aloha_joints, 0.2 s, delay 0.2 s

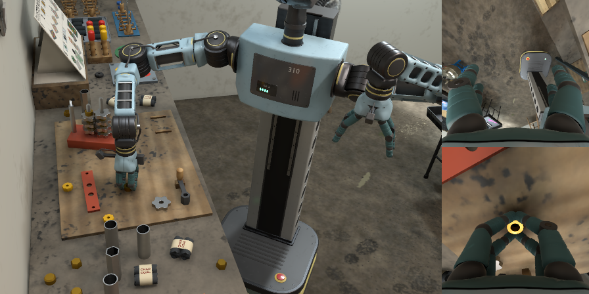R joints 64 68 -78 98 -102 79 10, 463 -352 28, 0 0 -100, -93 -36 0, 0, tips 19 -5 131, 19 6 132, -19 5 130, -19 -7 130. L joints 139 66 -105 109 -61 112 -44, 377 294 364, 0 0 -100, 0 -100 0, 112, tips 19 66 131, 19 -66 131, -19 -66 131, -19 66 131. Torso joints 643. Base. Camera 1447 324 1051, -75 -29 -59, -40 92 6
[2.423, 1.158, -1.824, 1.906, -1.065, 1.955, -0.766, 1.00, 0.019, 0.066, 0.131, 0.019, -0.066, 0.131, -0.019, -0.066, 0.131, -0.019, 0.066, 0.131, 1.114, 1.181, -1.356, 1.714, -1.774, 1.387, 0.170, 0.00, 0.019, -0.005, 0.131, 0.019, 0.006, 0.132, -0.019, 0.005, 0.130, -0.019, -0.007, 0.130, 0.643, 0.000, 0.000, 0.000]

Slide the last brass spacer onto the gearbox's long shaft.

[2.425, 1.160, -1.824, 1.909, -1.064, 1.956, -0.764, 1.00, 0.019, 0.066, 0.131, 0.019, -0.066, 0.131, -0.019, -0.066, 0.131, -0.019, 0.066, 0.131, 1.147, 1.331, -1.312, 1.826, -1.709, 1.444, 0.128, 0.00, 0.019, 0.008, 0.125, 0.019, -0.015, 0.120, -0.019, -0.011, 0.122, -0.019, 0.011, 0.121, 0.643, 0.000, 0.000, 0.000]
